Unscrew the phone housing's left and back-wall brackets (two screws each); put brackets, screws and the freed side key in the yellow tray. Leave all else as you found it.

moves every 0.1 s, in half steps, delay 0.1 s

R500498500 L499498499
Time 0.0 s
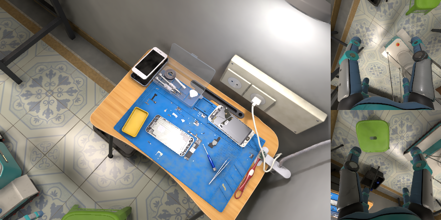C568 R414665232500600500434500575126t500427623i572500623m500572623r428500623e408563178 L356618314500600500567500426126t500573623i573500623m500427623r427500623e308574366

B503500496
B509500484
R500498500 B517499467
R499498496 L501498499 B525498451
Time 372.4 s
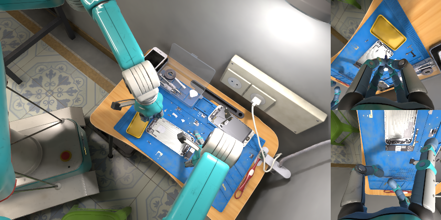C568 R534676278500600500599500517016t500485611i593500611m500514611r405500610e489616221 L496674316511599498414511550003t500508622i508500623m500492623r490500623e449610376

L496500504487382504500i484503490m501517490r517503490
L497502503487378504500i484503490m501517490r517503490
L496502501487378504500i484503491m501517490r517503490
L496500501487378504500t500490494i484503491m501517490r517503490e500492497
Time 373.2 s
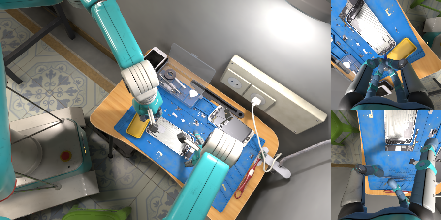C568 R534676278500600500599500517016t500485611i593500611m500514611r405500610e489616221 L495674317510599498461502408003t500508623i508500623m500492623r491500623e448608376

L497500497487378504500i484503490m501517490r517503490
L496500496487378504500i484503490m501517490r517503490
L497498494487378504500i484503491m501517490r517503490e499488493
L499498496487378504500i484503491m501517490r517503490
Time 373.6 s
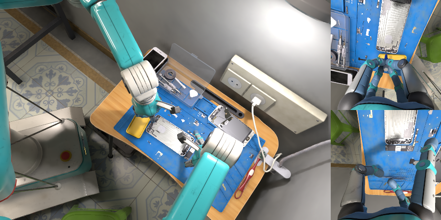C568 R534676278500600500599500517016t500485611i593500611m500514611r405500610e489616221 L494675316510599498547493412003t500508622i508500623m500492623r491500623e448607376

L500498497487380504500i484503491m501517490r517503490
L502498496487380504500i484503490m501517489r517503490
L502498496487380504500i484503490m501517489r517503490
L502498496487380504500i484503490m501517489r517503490
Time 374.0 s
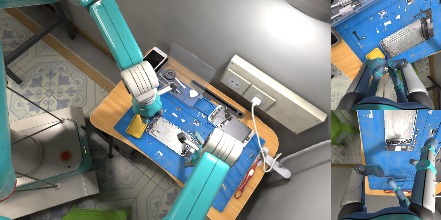C568 R534676278500600500599500517016t500485611i593500611m500514611r405500610e489616221 L494675316510599497598490482003t500508622i508500623m500491623r491500623e448605374

L501498499487378504500i484503490r517503490
L503498500487378504500i484503490r517503490
L503496500487380504500i484503490r517503490
L503494500490398504500i484503490m501517490r517503490
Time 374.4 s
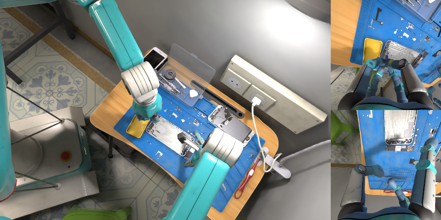C568 R534676278500600500599500517016t500485611i593500611m500514611r405500610e489616221 L495675315511599496575494566003t500508622i508500623m500492623r491500623e448603373

L500488500494444503500t500489494i484503490m501517490r517503490
L497484500500500500500t500490495i486503492m501515492r515503492
L496488498506558497500t500492496i489503494m501512494r512503494
L496494498510598496500i488503493m501512493r512503493e500502503
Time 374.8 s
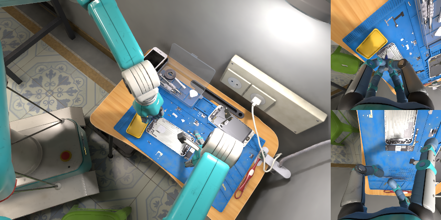C568 R534676278500600500599500517016t500485611i593500611m500514611r405500610e489616221 L495673315511599496542499591003t500508623i508500623m500492623r490500623e447601373

L496498501513614496500t500492495i488503493m501513492r514503492
L496496501513616496500t500491495i486503492m501515491r515503492
L496498501513616496500t500490494i484503491m501517490r517503491
L497498503513614496500t500489494i484503490m501517489r517503490
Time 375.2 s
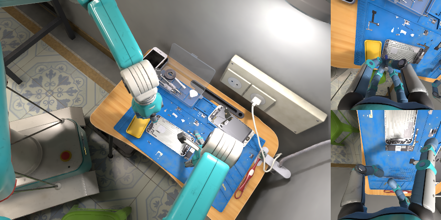C568 R534676278500600500599500517016t500485611i593500611m500514611r405500610e489616221 L495673315510599497593492535003t500508623i509500623m500491623r490500623e448603374

L497498503513614496500i484503490m501517489r517503489
L497498503511616498500i484503490m501517489r517503489
L497498503511616498500i484503490m501517489r517503489
L498496504513616496500i484503490m501517489r517503490
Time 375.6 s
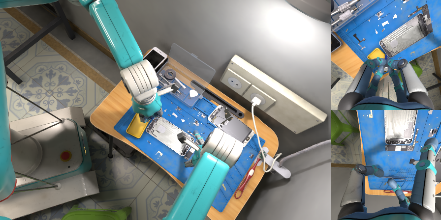C568 R534676278500600500599500517016t500485611i593500611m500514611r405500610e489616221 L494673316509600497588490453003t500508623i508500623m500492623r491500623e448605375

L498496504512616495500i484503490r517503490
L500498503510616496500i484503490r517503490
L500498503511616498500i484503490r517503490e500500500
L501496501513614496500i484503490r517503490
